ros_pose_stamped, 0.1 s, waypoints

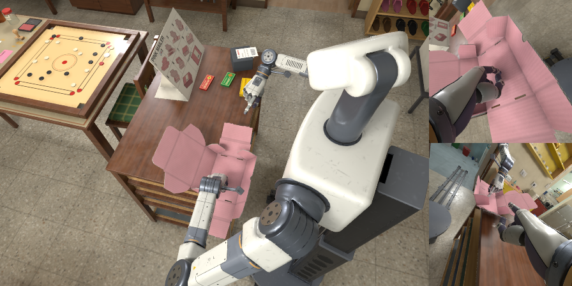R 413 -358 939, 3 27 -96, 9 96 27, 0, tips 33 78 94, 27 146 94, 5 40 64, -10 38 59, -22 37 55. L 356 51 841, -7 15 -99, -35 92 16, 0, tips 33 -78 95, 29 -110 121, 5 -40 64, -10 -37 59, -22 -38 54. Base. Camera 83 432 1965, 32 -44 -84, -86 -50 -7
right_pose: {position: {x: 0.4128, y: -0.3583, z: 0.9388}, orientation: {x: 0.047, y: 0.989, z: 0.137, w: 0.009}}
right_gripper: {position: 0.0002}
right_thumb: {thumb_x: 0.0326, thumb_y: 0.0779, thumb_z: 0.0942}
right_index: {index_x: 0.0267, index_y: 0.1458, index_z: 0.0944}
right_middle: {middle_x: 0.0052, middle_y: 0.0404, middle_z: 0.0640}
right_ring: {ring_x: -0.0097, ring_y: 0.0380, ring_z: 0.0585}
right_little: {little_x: -0.0222, little_y: 0.0374, little_z: 0.0548}
left_pose: {position: {x: 0.3559, y: 0.0514, z: 0.8414}, orientation: {x: 0.179, y: -0.980, z: -0.079, w: 0.020}}
left_gripper: {position: 0.0000}
left_thumb: {thumb_x: 0.0327, thumb_y: -0.0779, thumb_z: 0.0945}
left_index: {index_x: 0.0288, index_y: -0.1100, index_z: 0.1214}
left_middle: {middle_x: 0.0052, middle_y: -0.0401, middle_z: 0.0642}
left_ring: {ring_x: -0.0097, ring_y: -0.0374, ring_z: 0.0585}
left_little: {little_x: -0.0222, little_y: -0.0378, little_z: 0.0543}
base: {forward: 0.0000, left: 0.0000, turn_left: 0.000}

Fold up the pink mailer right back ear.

right_pose: {position: {x: 0.4137, y: -0.3589, z: 0.9374}, orientation: {x: 0.048, y: 0.989, z: 0.139, w: 0.009}}
right_gripper: {position: 0.0000}
right_thumb: {thumb_x: 0.0341, thumb_y: 0.0764, thumb_z: 0.0962}
right_index: {index_x: 0.0261, index_y: 0.1464, index_z: 0.0934}
right_middle: {middle_x: 0.0052, middle_y: 0.0399, middle_z: 0.0665}
right_ring: {ring_x: -0.0097, ring_y: 0.0371, ring_z: 0.0610}
right_little: {little_x: -0.0217, little_y: 0.0369, little_z: 0.0572}
left_pose: {position: {x: 0.3551, y: 0.0529, z: 0.8343}, orientation: {x: 0.180, y: -0.978, z: -0.098, w: 0.022}}
left_thumb: {thumb_x: 0.0331, thumb_y: -0.0783, thumb_z: 0.0953}
left_index: {index_x: 0.0289, index_y: -0.1119, index_z: 0.1209}
left_middle: {middle_x: 0.0052, middle_y: -0.0407, middle_z: 0.0637}
left_ring: {ring_x: -0.0096, ring_y: -0.0378, ring_z: 0.0582}
left_little: {little_x: -0.0218, little_y: -0.0369, little_z: 0.0551}
base: {forward: 0.0001, left: 0.0002, turn_left: 0.001}
